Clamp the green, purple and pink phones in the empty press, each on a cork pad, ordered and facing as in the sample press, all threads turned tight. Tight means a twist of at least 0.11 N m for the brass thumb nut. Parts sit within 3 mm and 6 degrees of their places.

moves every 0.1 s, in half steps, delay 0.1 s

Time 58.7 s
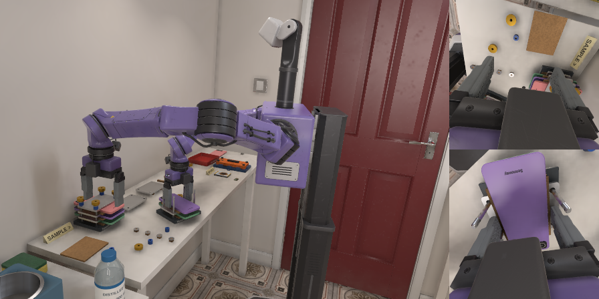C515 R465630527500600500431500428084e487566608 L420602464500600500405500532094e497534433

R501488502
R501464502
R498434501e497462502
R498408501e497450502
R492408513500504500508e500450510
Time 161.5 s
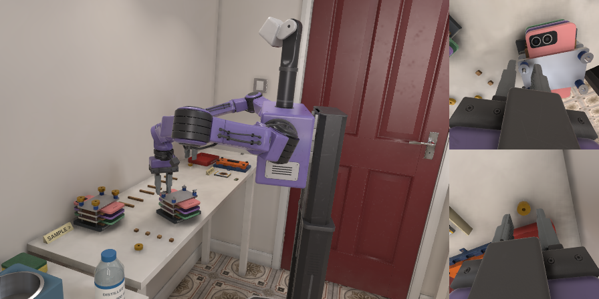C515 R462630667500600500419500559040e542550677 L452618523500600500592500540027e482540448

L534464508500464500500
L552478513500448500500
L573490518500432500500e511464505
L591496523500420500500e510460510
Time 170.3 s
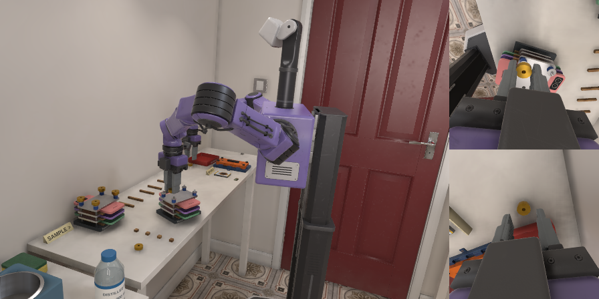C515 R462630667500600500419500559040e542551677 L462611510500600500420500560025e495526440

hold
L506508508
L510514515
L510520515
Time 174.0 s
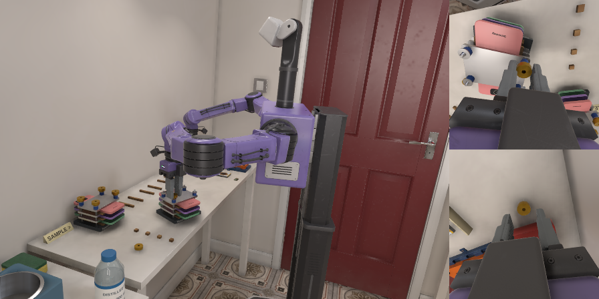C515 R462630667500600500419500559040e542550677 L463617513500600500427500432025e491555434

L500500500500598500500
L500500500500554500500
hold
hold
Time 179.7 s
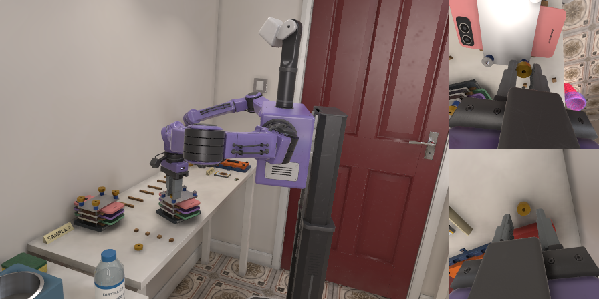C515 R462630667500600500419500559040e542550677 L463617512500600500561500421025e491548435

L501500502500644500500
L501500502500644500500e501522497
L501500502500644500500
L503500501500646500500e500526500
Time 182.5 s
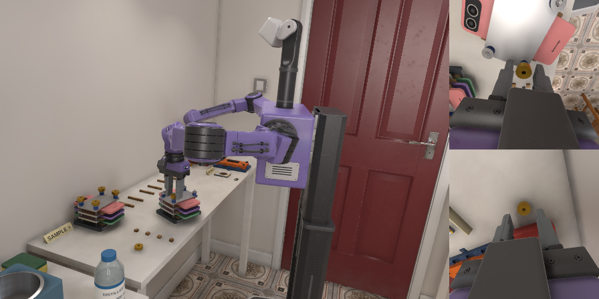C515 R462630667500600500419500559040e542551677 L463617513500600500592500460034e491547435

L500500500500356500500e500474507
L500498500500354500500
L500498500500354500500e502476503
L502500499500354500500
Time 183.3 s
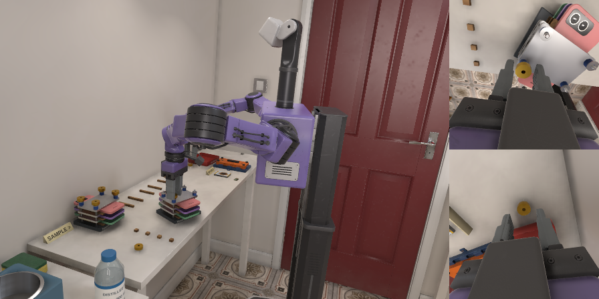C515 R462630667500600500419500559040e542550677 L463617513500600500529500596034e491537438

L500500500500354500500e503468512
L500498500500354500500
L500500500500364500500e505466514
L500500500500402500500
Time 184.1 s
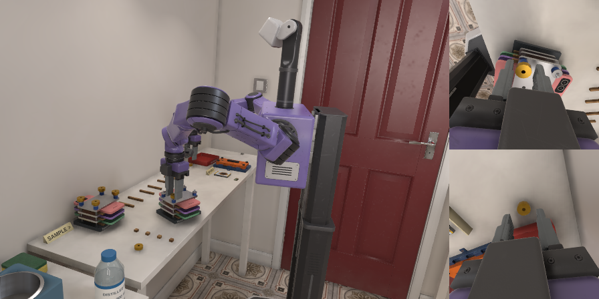C515 R462630667500600500419500559040e542551677 L463617513500600500423500564034e492528442

hold
L500500500500546500486
L500500500500594500500e498528482
L500500500501630502500
L500500500500642500500e497540478
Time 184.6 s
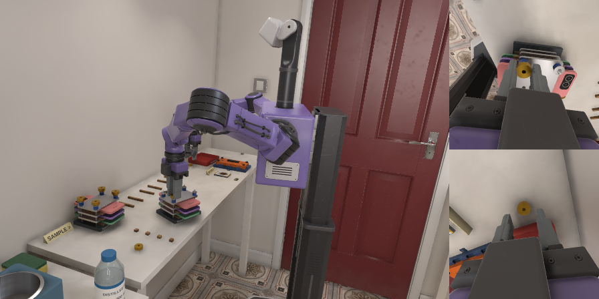C515 R462630667500600500419499559040e542551677 L463617513500600500438500579025e492530441

L500500500500644500494
L500500500500644500500e499534484
L498500501500644500500
L498500501500646500500e498534487
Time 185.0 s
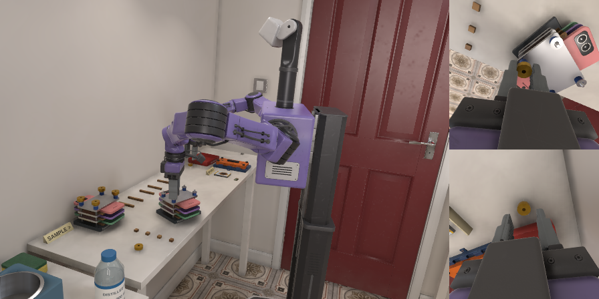C515 R462630667500600500419499559040e542550677 L463617512500600500517500599024e491536438

L498500501500646500500
L498500501500646500500e499532488
L499500503500644500500
L499500503500644500500e499530491
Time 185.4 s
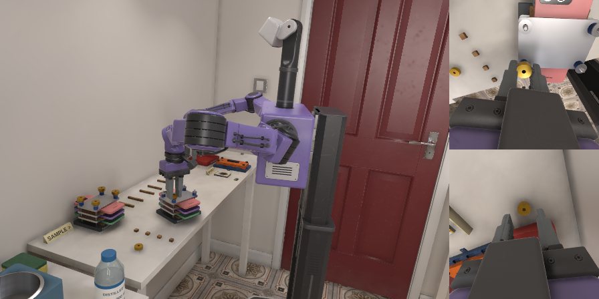C515 R462630667500600500419499559040e542550677 L463617512500600500585500553024e491541436

L499500503500644500500
L501500502500646500500
L501500502500646500500e499528496
L501500502500646500500
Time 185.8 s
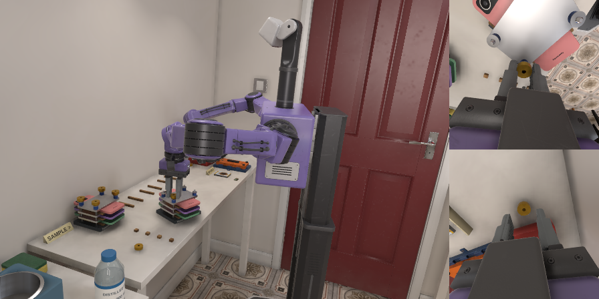C515 R462630667500600500419499559040e542550677 L463617512500600500596500472024e491545435

L501500502500646500500
L501500502500646500500e499526498
L503500501500646500500
L503500501500644500500
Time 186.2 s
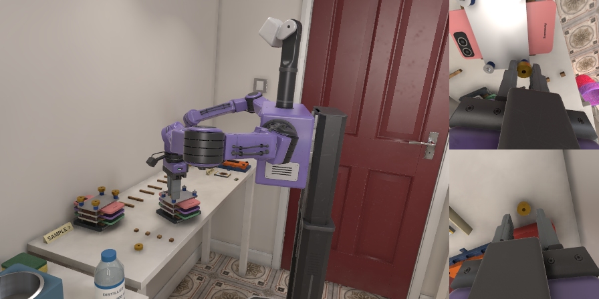C515 R462630667500600500419500559040e542551677 L463617512500600500551500414024e491549434

L503500501500644500500e501524497
L503500501500646500500
L503500501500646500500e501524497
L503500501500646500500
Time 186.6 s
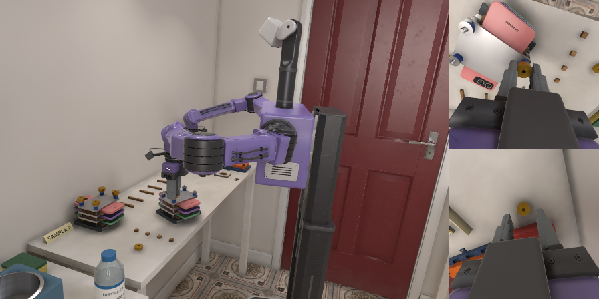C515 R462630667500600500419500559040e542551677 L463617513500600500460500408024e491553434

L502500499500644500500e501524497
L502500499500638500500
L502500499498598501500
L502500499498554501500
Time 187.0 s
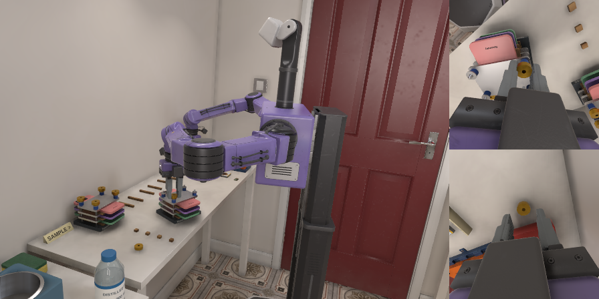C515 R462630667500600500419500559040e542551677 L463617513500600501405500468024e491557433

hold
hold
hold
hold
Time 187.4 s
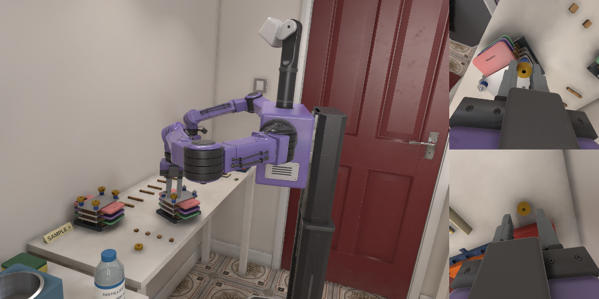C515 R462630667500600500419500559040e542551677 L463618513500600500400500492024e491558433

L501500497500452500510e500498500
L501500497500406500500
L502500499500370500500
L500498500500360500500e498480504
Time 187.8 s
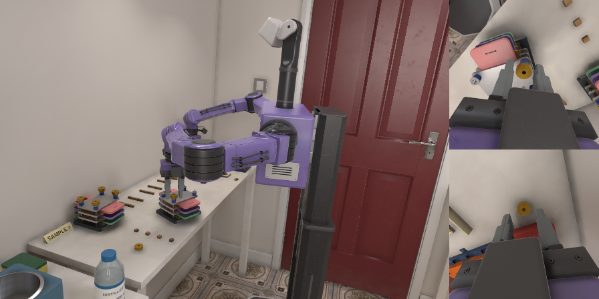C515 R462630667500600500419500559040e542551677 L463618512500600500405500470034e491557433

L500498500500356500500
L500500500500354500500
L500500500500354500500e500480500
L500500500500354500500
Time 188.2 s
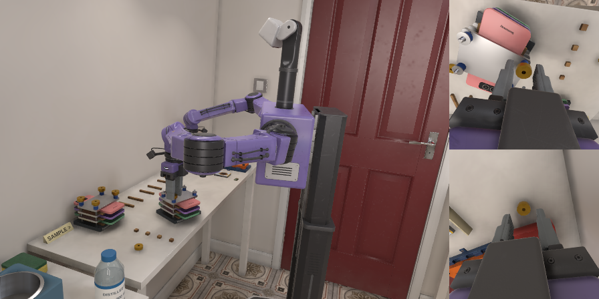C515 R462630667500600500419500559040e542551677 L463618512500600500467500405034e491553434

L500500500500356500500
L500500500500356500500e499480503
L500498500500356500500
L500498500500354500500
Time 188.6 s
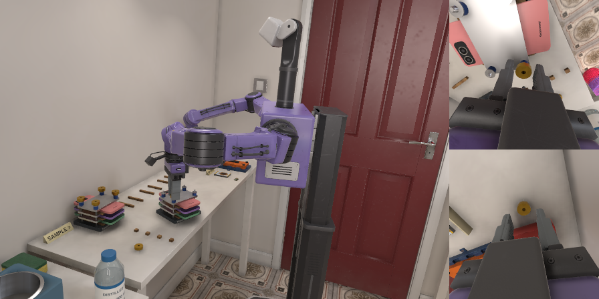C515 R462630667500600500419500559040e542550677 L463618512500600500539500408034e491550434

L500498500500354500500e501478504
L500500500500354500500
L500500500500356500500
L500500500500356500500e500476507
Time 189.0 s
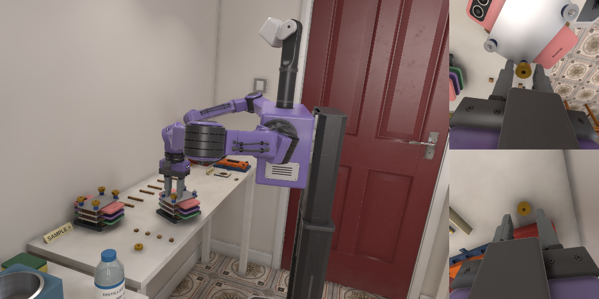C515 R462630667500600500419500559040e542551677 L463617513500600500595500469034e491546435

L500500500500356500500
L500500500500354500500e500476507
L500500500500354500500
L500500500500354500500e500474510
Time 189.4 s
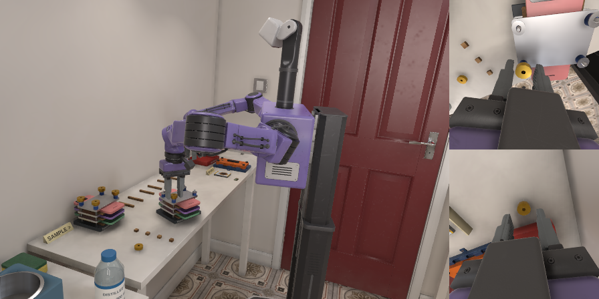C515 R462630667500600500419500559040e542551677 L463617513500600500581500559034e491541436

L500500500500356500500
L500498500500356500500e503472508
L502500499500356500500
L502500499500354500500
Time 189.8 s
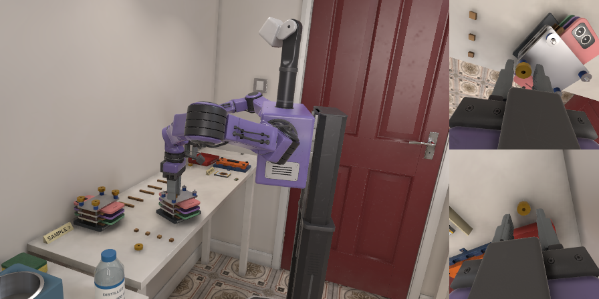C515 R462630667500600500419500559040e542550677 L463618513500600500509500600034e491536438

L500500500500354500500e505464514
L500498500500362500500
L500500500500402500500
L499500498501448502500
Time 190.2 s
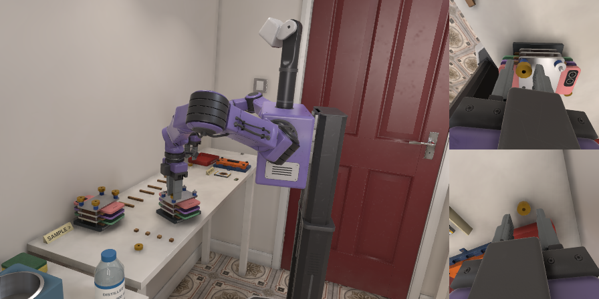C515 R462630667500600500419500559040e542551677 L463618513500600500440500580034e492530441

L500500500
hold
hold
hold
L500500500500546500486e498518489
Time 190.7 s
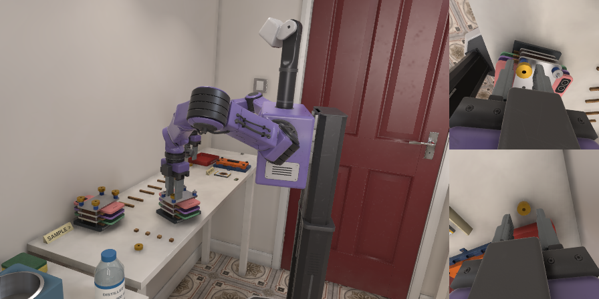C515 R462630667500600500419500559040e542551677 L463618513499600500423500564034e492528442

L500500500499594498500
L501500497499630498500e495538482
L500500500500642500500
L500500500500644500500e498540482
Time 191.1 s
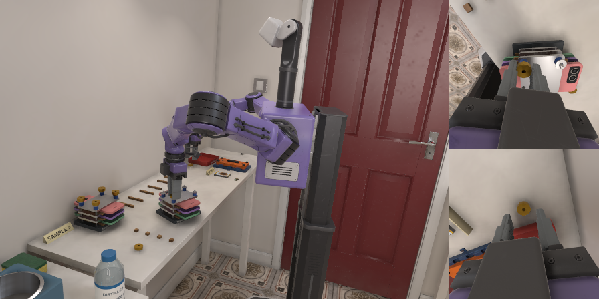C515 R462630667500600500419500559040e542551677 L463617513500600500456500590024e492531440

L500500500500644500500
L500500500500644500500
L500500500500646500500e498532489
L500500500500646500500
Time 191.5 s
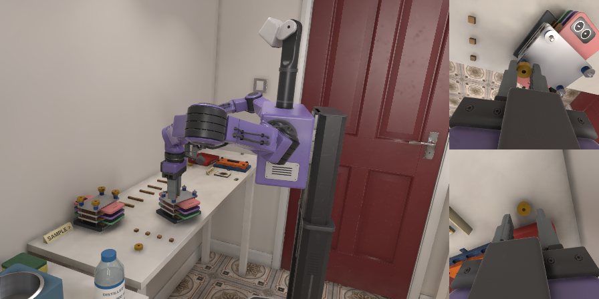C515 R462630667500600500419500559040e542551677 L463617512500600500527500596024e491537437

L500500500500646500500e497534492
L500500500500644500500
L501500502500644500500e498530494
L501500502500644500500
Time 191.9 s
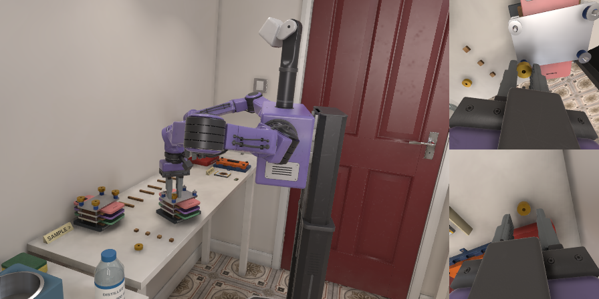C515 R462630667500600500419500559040e542551677 L463618512500600500590500543024e491543436

L501500502500646500500
L501500502500646500500e500530493
L501500502500646500500
L501500502500646500500
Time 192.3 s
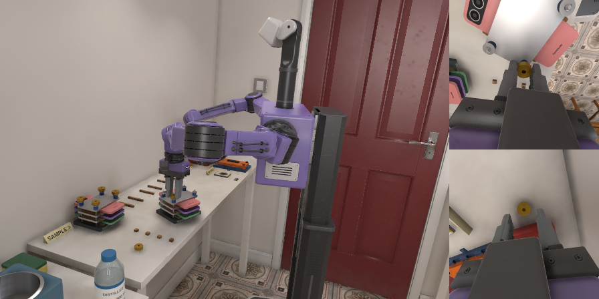C515 R462630667500600500419500559040e542551677 L463618512500600500592500461024e491547435

L503500501500646500500e501526494
L503500501500646500500
L503500501500644500500
L503500501499644498500e499524498
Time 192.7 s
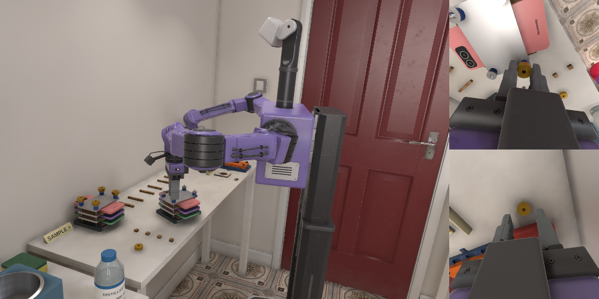C515 R462630667500600500419500559040e542550677 L463618512499600500521500402024e491551434

L503500501499644498500
L502500499500646500500
L502500499500646500500e502522496
L502500499500646500500
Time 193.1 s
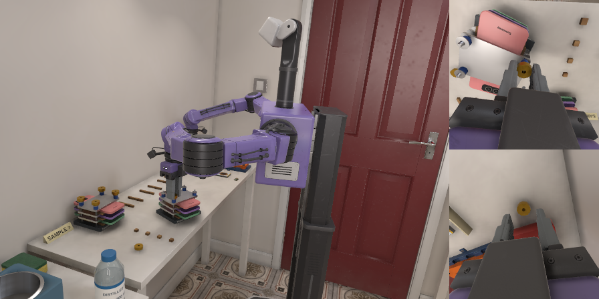C515 R462630667500600500419500559040e542550677 L463618513500600500441500419024e491555434

L502500499500638500500
L502500499500598500500
L502500499500552500500
hold
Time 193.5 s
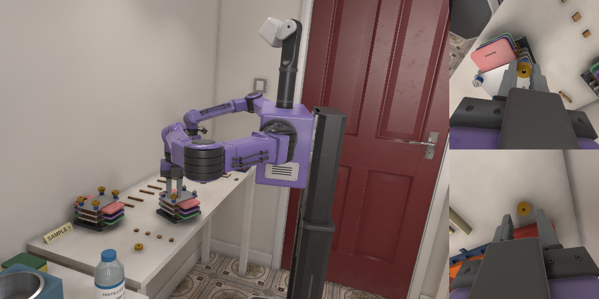C515 R462630667500600500419500559040e542551677 L463618513500600500401500484024e491558433

hold
hold
hold
L502500499500500500512
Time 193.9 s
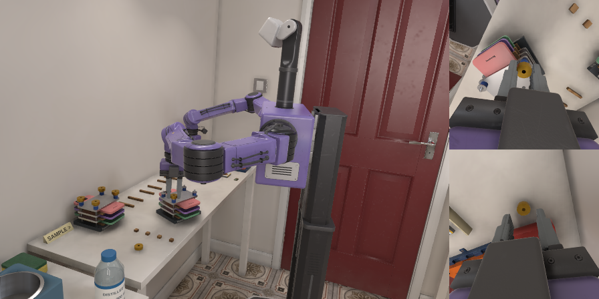C515 R462630667500600500419500559040e542551677 L463618513500600500400500492024e491558433

hold
hold
hold
L500488500
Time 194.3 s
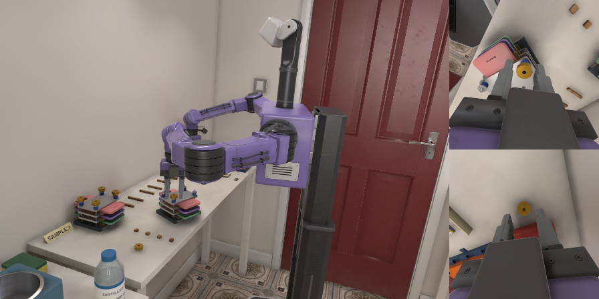C515 R462630667500600500419499559040e542551677 L463618512500600500400500492036e491558433

L499466498e502492499
L497452492500494500504
L494456485500482500500
L490470478500464500500
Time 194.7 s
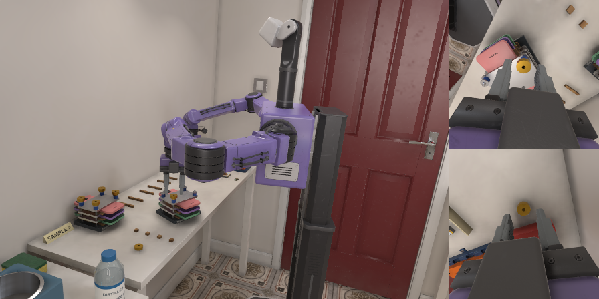C515 R462630667500600500419500559040e542551677 L463612512500600500401500490040e492557433

L488486472500450500500
L486496469500434500500
L485504464500418500500
L484506462499406498500e521496481
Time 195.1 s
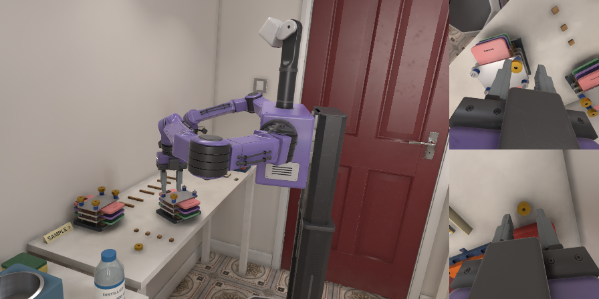C515 R462630667500600500419500559040e542551677 L461610507500600500408500460040e494554430

L485508460500402500500e522500483
L485508460500400500500e524498481
L485508460500400500500e524498481
L485508460500400500500e524500481
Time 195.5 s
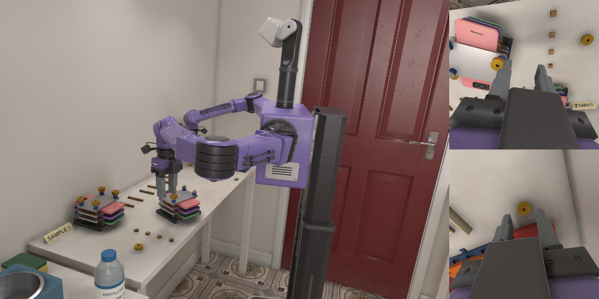C515 R462630667500600500419500559040e542551677 L458611501500600500444500417040e498553427

L483506461500400500500
L485508460500400500500
L483508461500398500500
L485508460500398500500
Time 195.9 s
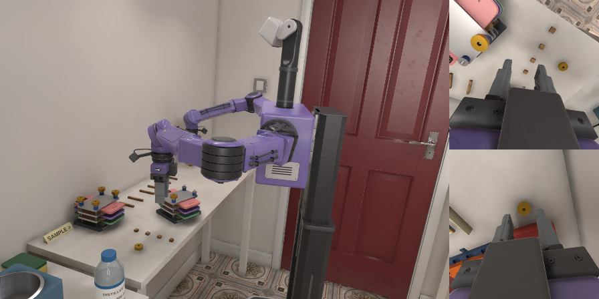C515 R462630667500600500419500559040e542550677 L456612495500600500493500400040e502553424

L485508460499400498500
L485508460499400498500
L483506461500400500500
L483506461500398500500e518508488
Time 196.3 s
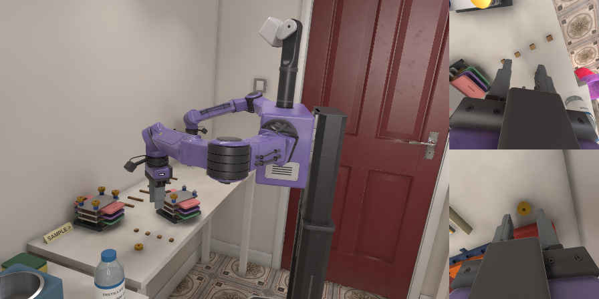C515 R462630667500600500419500559040e542550677 L453614487500600500556500417040e505552422

L483506458500398500500
L485508460499400498500
L485508460498400501500
L483508461498400501500
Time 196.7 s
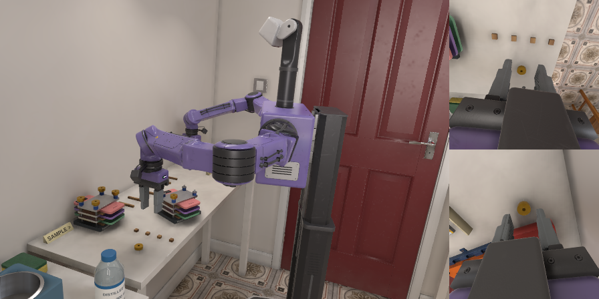C515 R462630667500600500419500559040e542550677 L450615481500600501590500456040e508553420

L484510462500400500500
L486510466500402500500
L489512469500404500500
L489514473500410500500
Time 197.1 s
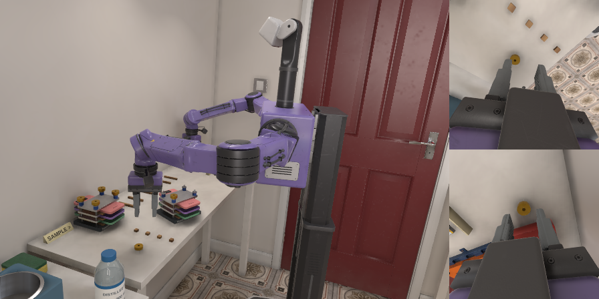C515 R462630667500600500419500559040e542550677 L447617474500600500598500520040e510553419

L490514475500414500500
L491518477500418500500
L492518481500420500500e503508498
L492522481500420500500
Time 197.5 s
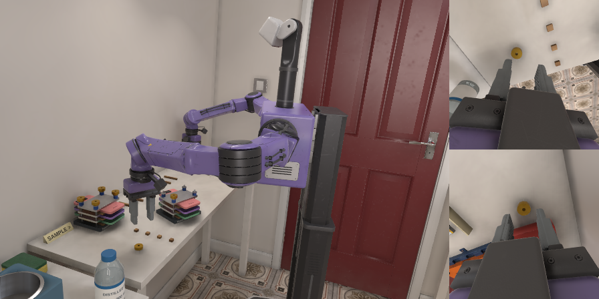C515 R462630667500600500419500559040e542550677 L445619470500600500576500565040e511553419

L492530481500420500500
L493542483500432500500
L495554486500456500500
L498550489500478500500
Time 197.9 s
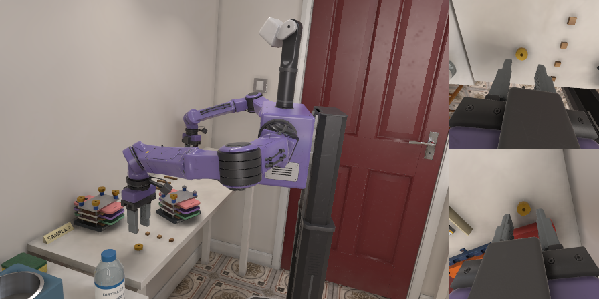C515 R462630667500600500419499559040e542551677 L444625467500600500542500591040e511554419

L498532494
hold
L500504500
hold
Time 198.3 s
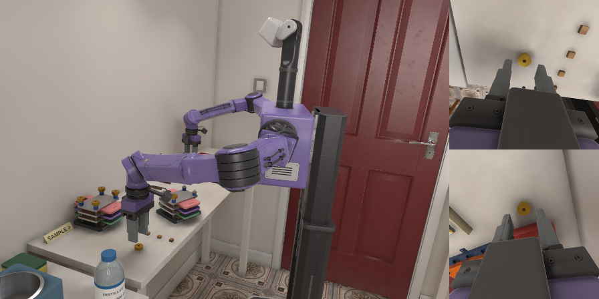C515 R462630667500600500419500559040e542551677 L444630466500600500536500593040e511555419

hold
R500514500
R501528497
R502540499
R500542500
